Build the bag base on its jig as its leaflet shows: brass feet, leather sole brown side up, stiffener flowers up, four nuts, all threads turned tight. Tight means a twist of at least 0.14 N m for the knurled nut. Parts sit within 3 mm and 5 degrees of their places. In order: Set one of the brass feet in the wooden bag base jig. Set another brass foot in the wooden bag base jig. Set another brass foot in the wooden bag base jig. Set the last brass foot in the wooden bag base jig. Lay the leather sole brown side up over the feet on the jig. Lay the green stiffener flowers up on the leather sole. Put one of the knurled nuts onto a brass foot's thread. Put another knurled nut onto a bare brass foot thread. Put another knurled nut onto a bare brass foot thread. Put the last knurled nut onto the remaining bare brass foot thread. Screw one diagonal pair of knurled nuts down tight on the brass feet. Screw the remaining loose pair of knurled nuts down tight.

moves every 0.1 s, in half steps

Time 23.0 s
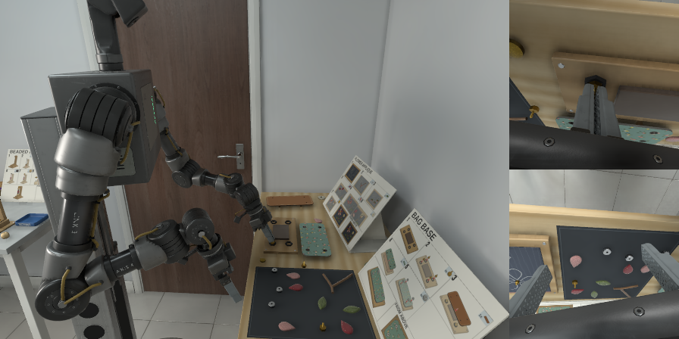C521 R482648418537593509475500597110e394616380 L514673507544589489525500597003e424614551

L500500500500500500515
hold
L500498500
hold
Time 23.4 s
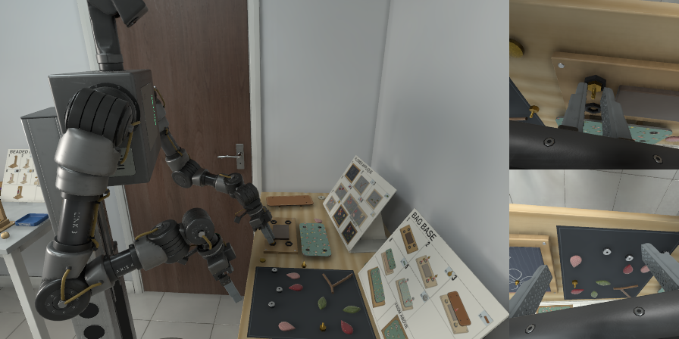C521 R482648418536593509475500597110e394616380 L514672507544589489525500597018e424614551

L500488500
L501470498
L514456483499504502500
L535456456500510503500
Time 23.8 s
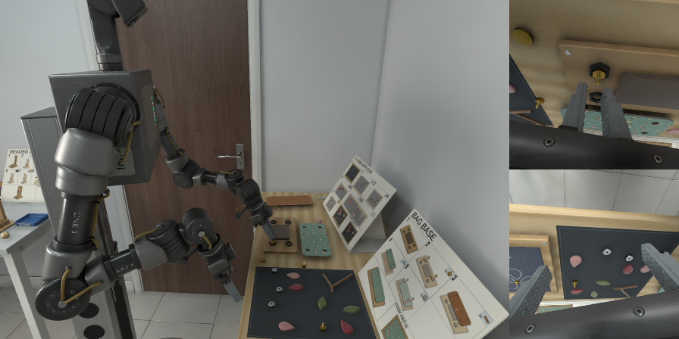C521 R482648418537593509475500597110e394616380 L515666505544589487527501596018e425614549

L558466433502516501504
L569478419502520501500
L572488414500522500506
L572496412500524500500
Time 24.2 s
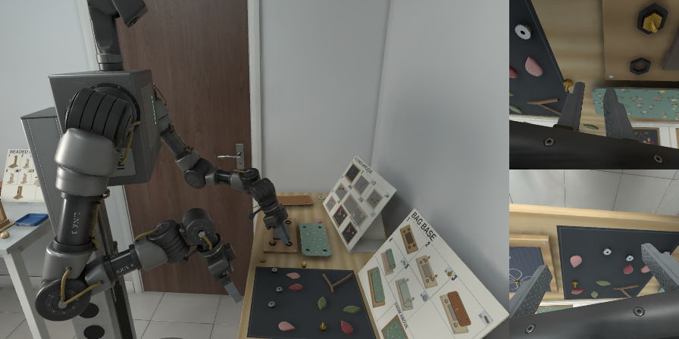C521 R483648417536593509475500597110e394616380 L529663489541589482539500592024e440610538

L568504416500522500500
L565510421500520500500
L550524440498516499500
L529538467
